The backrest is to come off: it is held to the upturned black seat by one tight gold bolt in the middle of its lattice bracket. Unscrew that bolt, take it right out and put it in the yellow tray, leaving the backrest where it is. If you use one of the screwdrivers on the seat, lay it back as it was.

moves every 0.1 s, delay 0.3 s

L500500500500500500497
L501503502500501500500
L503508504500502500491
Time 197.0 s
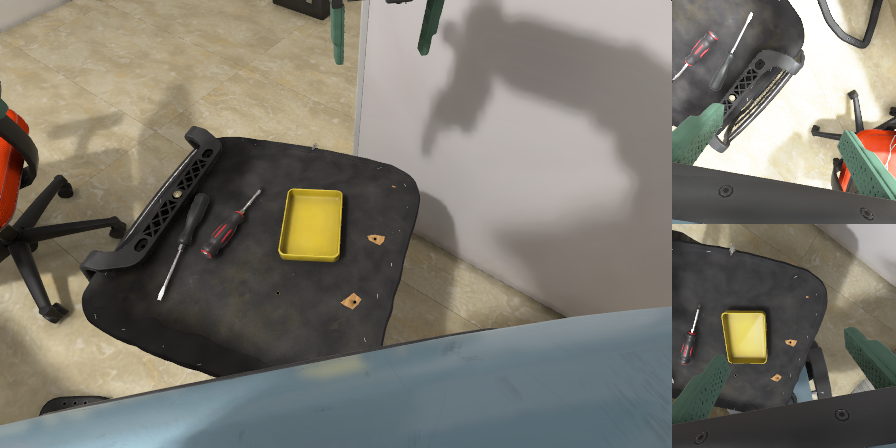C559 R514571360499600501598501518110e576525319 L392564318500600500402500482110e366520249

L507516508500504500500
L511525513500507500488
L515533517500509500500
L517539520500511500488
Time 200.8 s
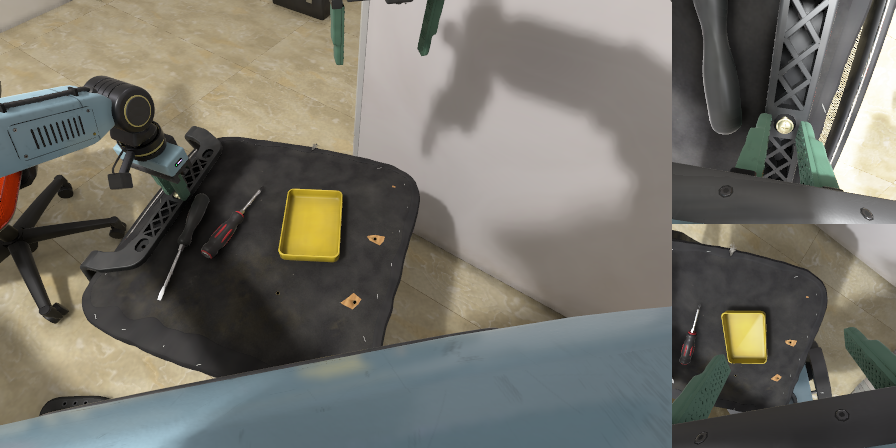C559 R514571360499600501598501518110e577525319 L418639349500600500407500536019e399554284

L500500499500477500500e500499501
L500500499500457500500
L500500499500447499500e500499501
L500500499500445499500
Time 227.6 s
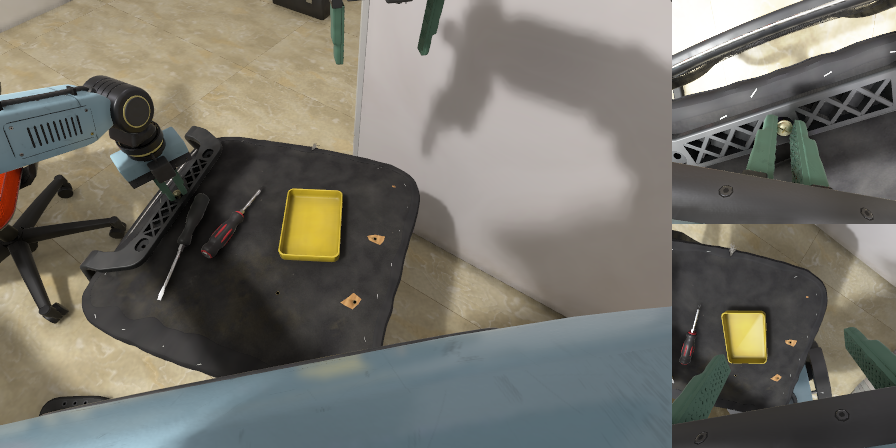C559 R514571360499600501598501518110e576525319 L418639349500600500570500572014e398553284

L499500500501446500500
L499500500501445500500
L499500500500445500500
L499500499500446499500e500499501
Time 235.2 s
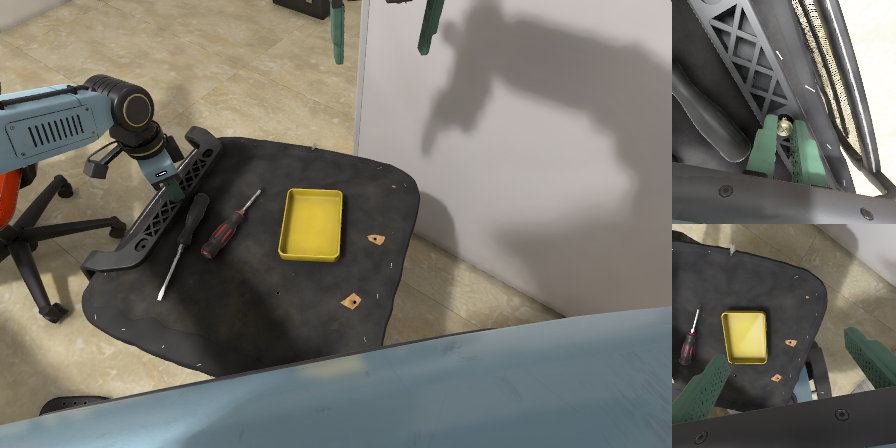C559 R514571360499600501598501518110e576525319 L418639349500600500436500577014e398553284

L500498499500445499500
L500498499500445500500
L500497499500446500500e499497500
L500497499501446499500
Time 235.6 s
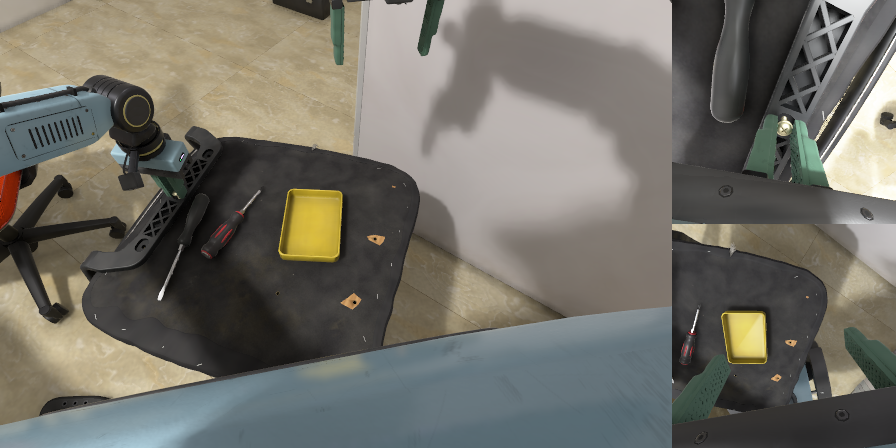C559 R514571360499600501598500518110e577525319 L418639349500600500400500505014e398554284

L500497499501446499500
L501497499500445499500
L501497499500445499500e499498500
L501497499501446499500
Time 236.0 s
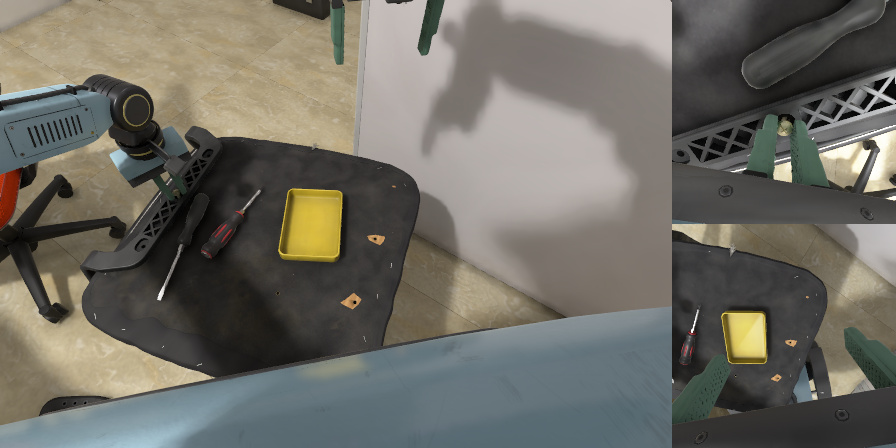C559 R514571360499600501598501518110e577525319 L418639349500600500430500429014e398554284

L501497499501446499500
L501497500500446499500e499497499
L501496500500446499500
L501496500501449500500
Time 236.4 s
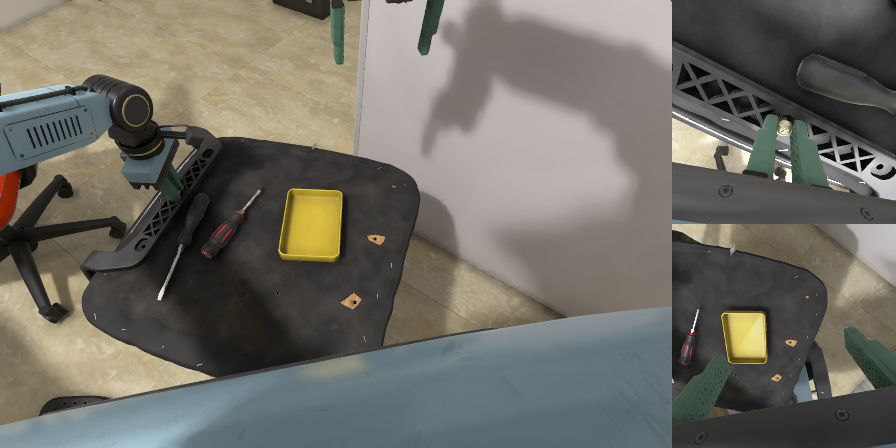C559 R514571360499600501598501518110e577525319 L418639349500600500505500400014e398554283

L501496500501469500500
L501496500500489500500
hold
hold
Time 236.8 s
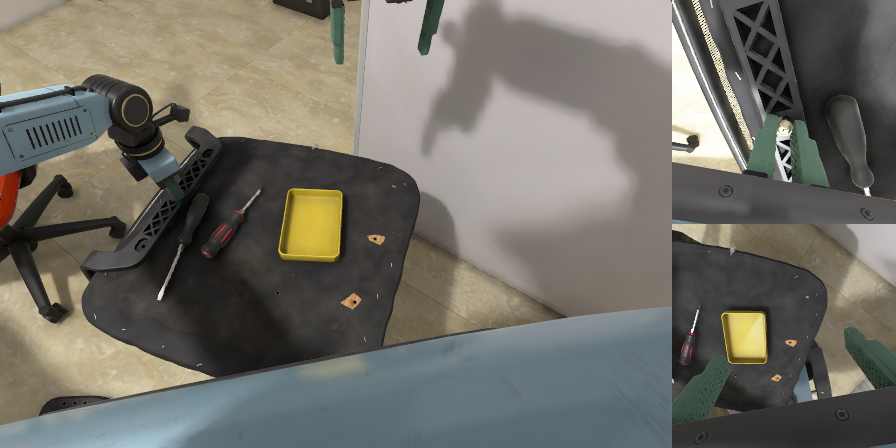C559 R514571360499600501598500518110e577525319 L418639349500600500576500435014e398554283

L501497500500524500510
L501497500500547500509
L500497500500554500500e499496501
L499501499499554501500
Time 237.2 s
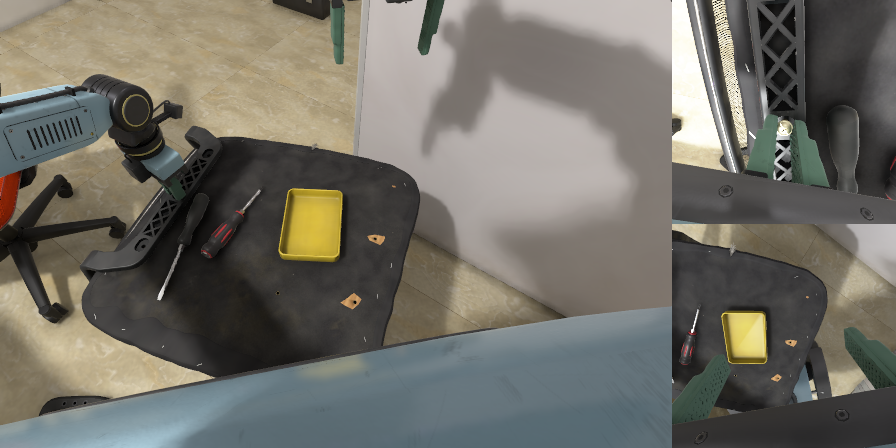C559 R514571360499600501598500518110e577525319 L418639349500600500582500443014e398554283

L500501500499554501500
L500501500500555500500
L500501500500555500500e500498501
L500501499499554501500
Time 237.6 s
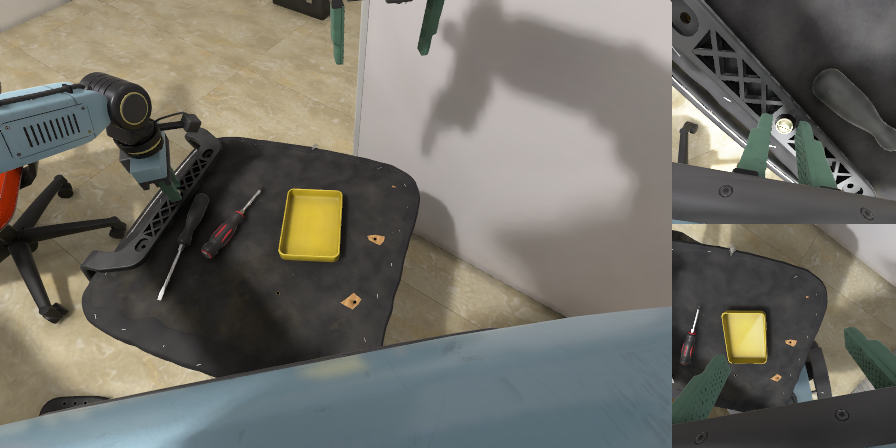C559 R514571360499600501598501518110e577525319 L418638349500600500520500402023e398554284

L500500500500554501500
L499501500500555500500
L499501500499555500500e501498501
L501500500499554501500
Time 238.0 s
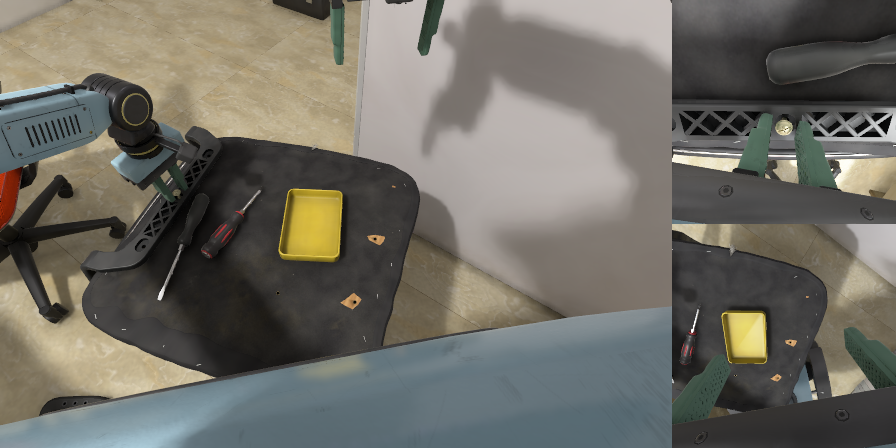C559 R514571360499600501598501518110e576525319 L418638349500600500440500420023e398553284

L501500500500554501500
L500501500500554500500
L499500500500554500500e500498502
L499500500500555501500
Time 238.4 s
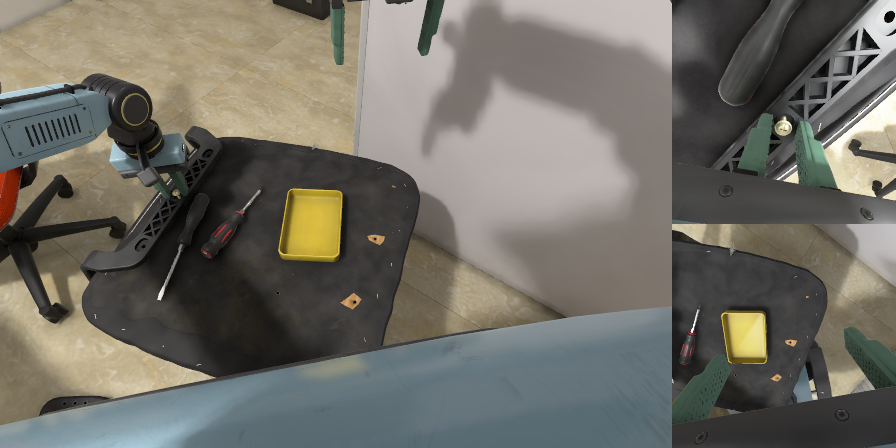C559 R514571360499600501598501518110e576525319 L418638349500600500400500490023e398553284

L500500500500555501500
L500501499499554501500
L500500500499554501500e502498502
L501500500500555500500
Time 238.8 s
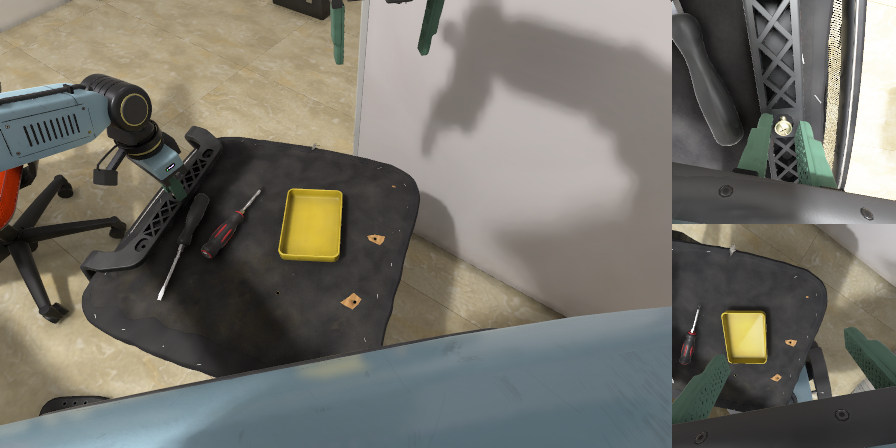C559 R514571360499600501598501518110e576525319 L418638349500600501426500567023e398553284

L500500500500554500500
L499501500500554501500
L500500500500555501500e501498503
L500500500499555501500
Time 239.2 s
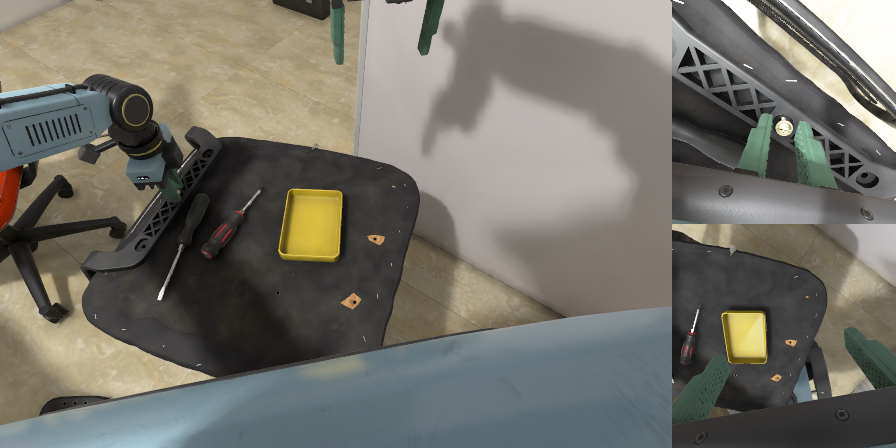C559 R514571360499600501598501518110e576525319 L418638349500600500501500600023e398553284

L500500500500554501500
L500500500500554500500
L499500500499554500500e501498501
L500501500499551501500
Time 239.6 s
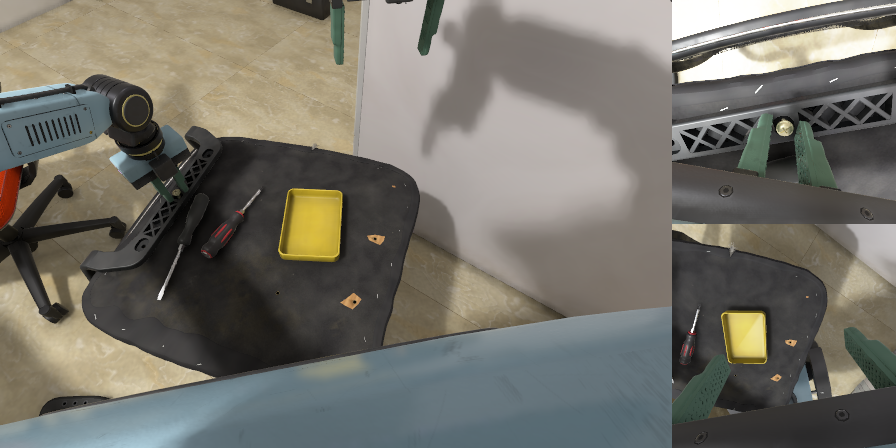C559 R514571360499600501598501518110e576525319 L418638349500600500575500567023e398552284

L500500501500532500500
L500500500
hold
L500500500500500500477
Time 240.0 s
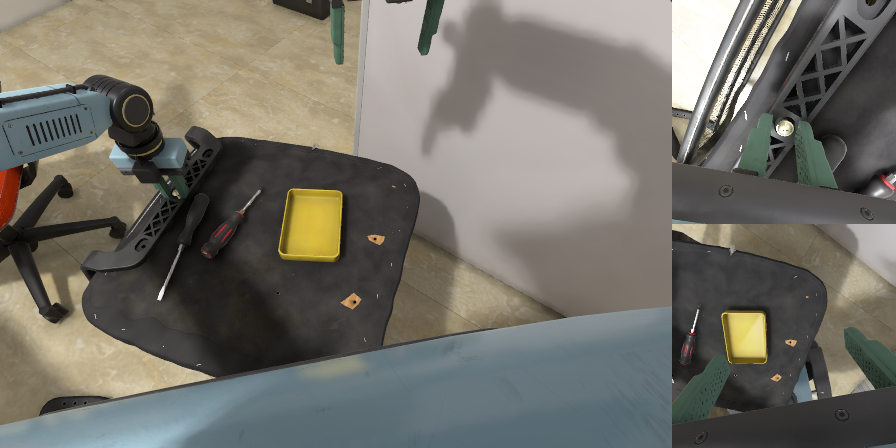C559 R514571360499600501598501518110e576525319 L418639349500600500600500492023e398552284

L500500500
hold
hold
L500500500500496500500
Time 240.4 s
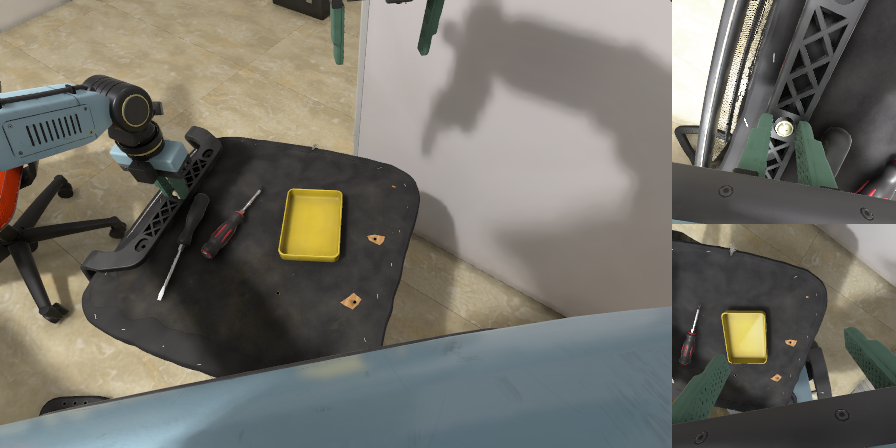C559 R514571360499600501598501518110e576525319 L418639349500600500598500482017e398553284

L500500500500477500500
L500500500501456500500e499498500
L500500500501447500500
L500499500500446499500
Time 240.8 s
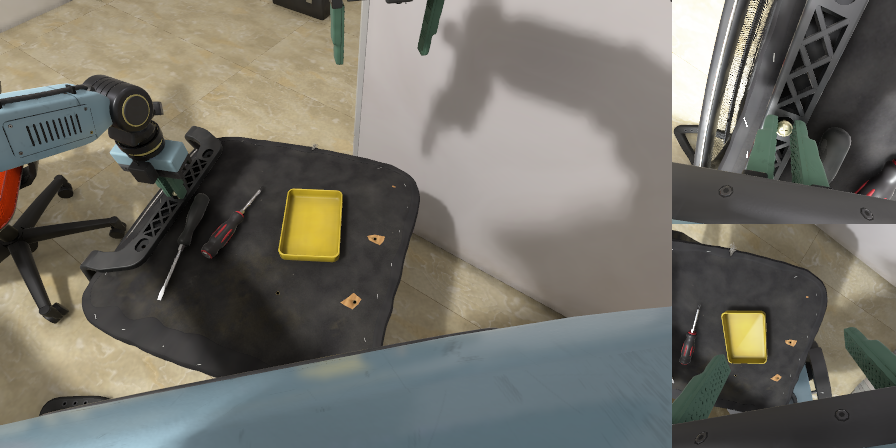C559 R514571360499600501598501518110e576525319 L418639349500600500599500485014e398553284

L500499500500446499500
L499499500500446500500e500498500
L499499500501445500500
L499499500501445500500
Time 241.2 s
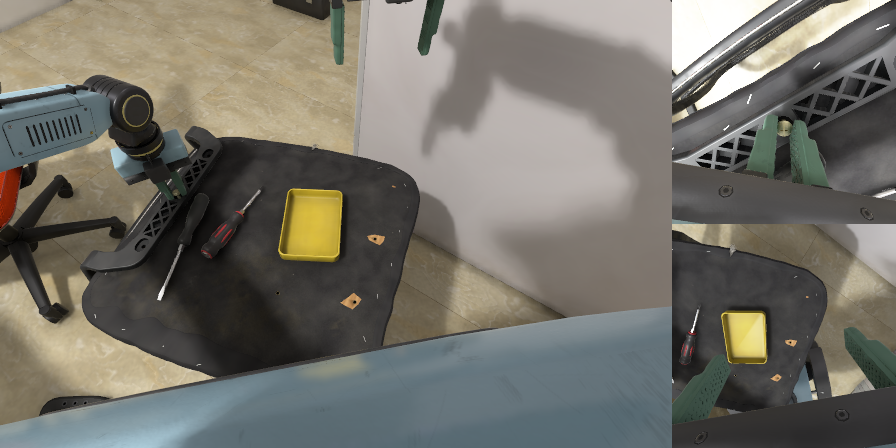C559 R514571360499600501598501518110e577525319 L418639349500600500583500555014e398553284

L499499500501446499500e499499500
L499499500501446499500
L499499500500445500500
L499498499500445500500
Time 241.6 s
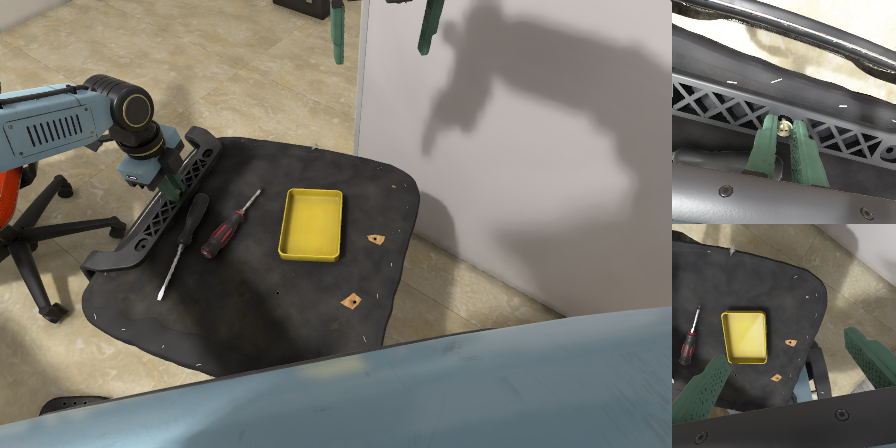C559 R514571360499600501598501518110e577525319 L418639349500600500515500599014e398553284

L499498499501446500500e498498501
L499498499501446500500
L500498499500446500500
L500498499500445499500
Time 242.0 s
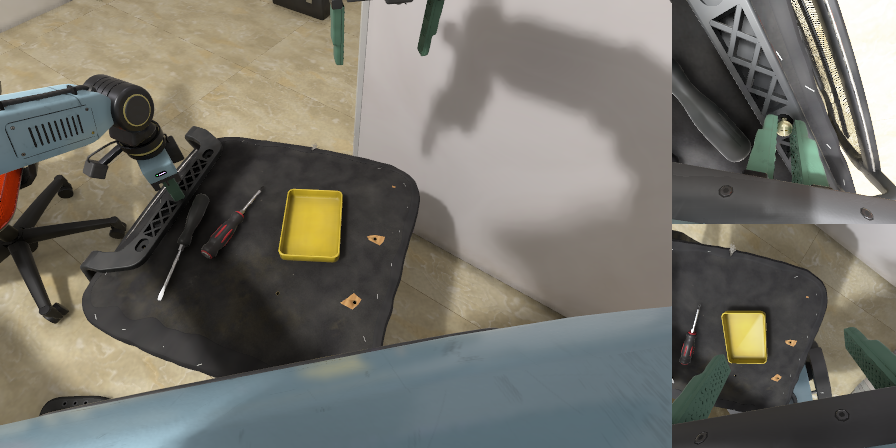C559 R514571360499600501598501518110e576525319 L418639349500600500436500577014e398554284

L500498499500445499500e499498500
L500498499500446500500
L500498499500446500500
L500497499501446499500
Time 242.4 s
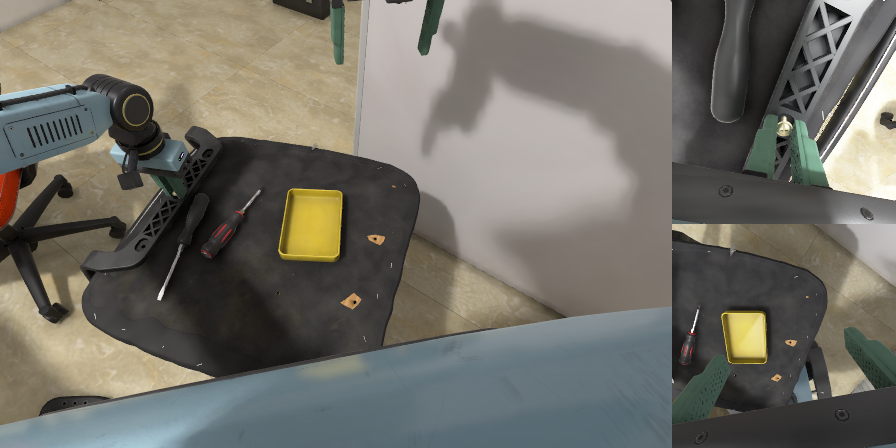C559 R514571360499600501598501518110e577525319 L418639349500600500400500505014e398554284

L500497499501446499500e498497501
L500497499500445499500
L500497499500445499500
L500497499501446499500
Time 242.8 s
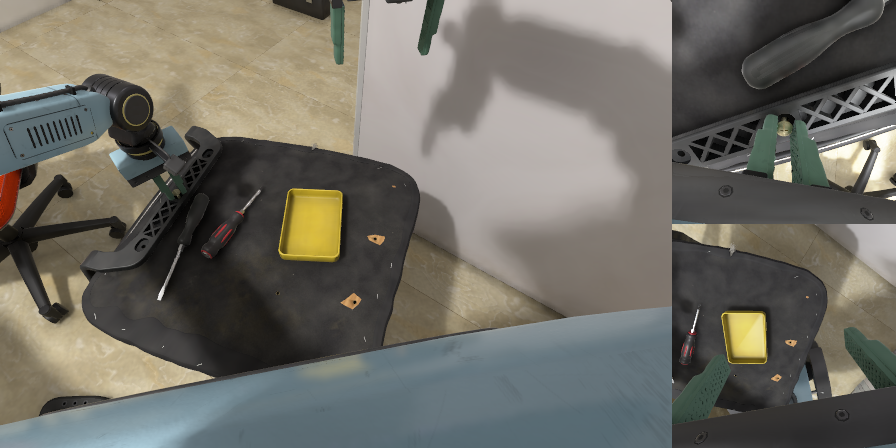C559 R514571360499600501598501518110e577525319 L418638349500600500429500429014e398554283

L500497500501446500500e499499500
L500497500500446500500
L501497500501446499500
L500496500501449499500e497498499
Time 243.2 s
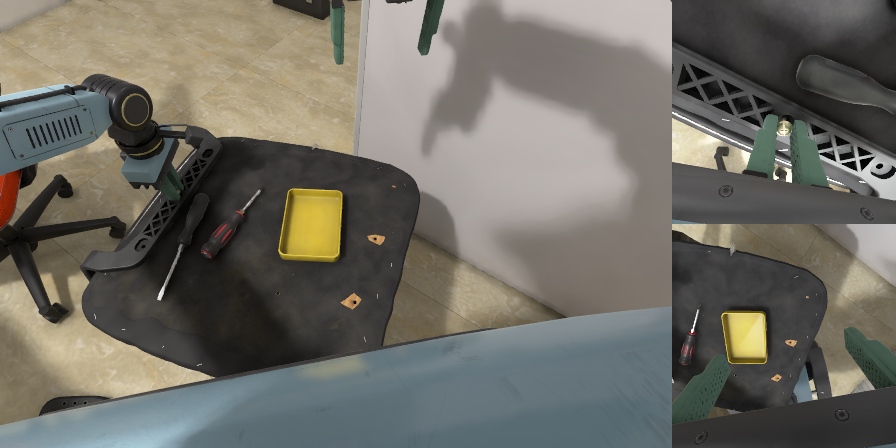C559 R514571360499600501598501518110e577525319 L418638349500600500505500400014e398554283

L500496500500469500500
L500497500500489501500
hold
hold
